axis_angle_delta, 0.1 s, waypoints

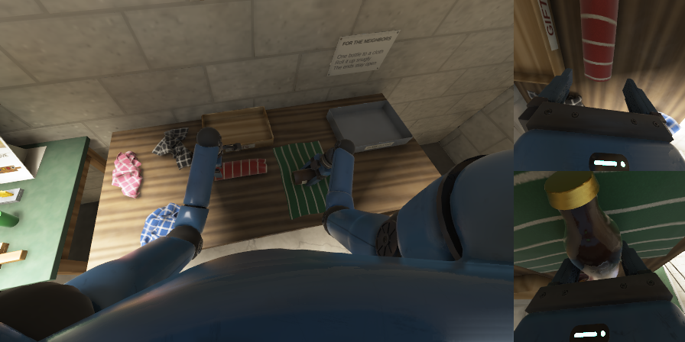R 470 -322 29, 0 50 -87, -100 0 0, 69. L 554 60 128, 17 0 -99, -97 17 -17, 94. Base. Camera 95 -13 865, 47 -9 -88, -19 -98 0

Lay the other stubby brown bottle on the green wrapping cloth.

right position: 0.0 0.1 0.1; gripper: 7.9
left position: 0.0 0.0 0.0; gripper: 9.4
base: 0.0 0.0 0.0
